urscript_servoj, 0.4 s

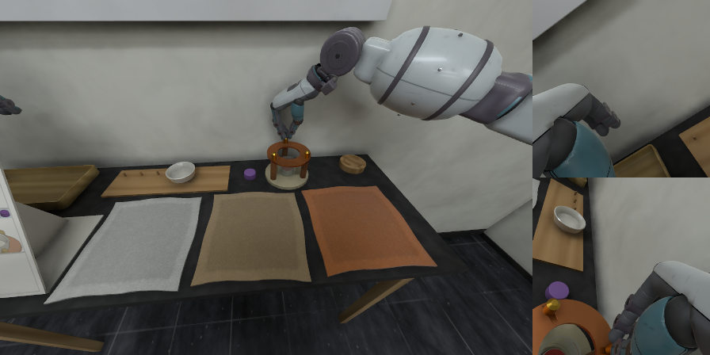R joints 127 49 -80 104 90 -63 -6, 779 -119 134, 9 -6 -99, 51 86 0, 0, tips 21 51 152, 30 65 155, 5 63 154. L joints 80 69 0 105 71 -101 15, 659 557 259, 0 0 -100, -100 0 0, 119, tips 21 13 152, 30 -130 154, 6 -130 154. Torso joints 278. Base. Head -5 42. Camera 262 -7 414, 74 -6 -67, -9 -100 0
servoj([2.2155, 0.8574, -1.3896, 1.8104, 1.5769, -1.1062, -0.1104]) # right
rq_move(255) # right
set_thumb([0.021, 0.051, 0.152]) # right
set_index([0.030, 0.065, 0.155]) # right
set_middle([0.005, 0.063, 0.154]) # right
servoj([1.3879, 1.1963, -0.0048, 1.8405, 1.2358, -1.7702, 0.2582]) # left
rq_move(0) # left
set_thumb([0.021, 0.013, 0.152]) # left
set_index([0.030, -0.130, 0.154]) # left
set_middle([0.006, -0.130, 0.154]) # left
set_torso([0.278])
set_base([0.000, 0.000, 0.0000])
set_head([-0.0872, 0.7333])

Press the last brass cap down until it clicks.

servoj([2.2042, 0.8586, -1.3917, 1.8122, 1.5686, -1.0974, -0.1106]) # right
rq_move(254) # right
set_thumb([0.022, 0.053, 0.152]) # right
set_index([0.030, 0.061, 0.154]) # right
set_middle([0.005, 0.062, 0.154]) # right
servoj([1.3886, 1.1957, -0.0062, 1.8398, 1.2350, -1.7700, 0.2578]) # left
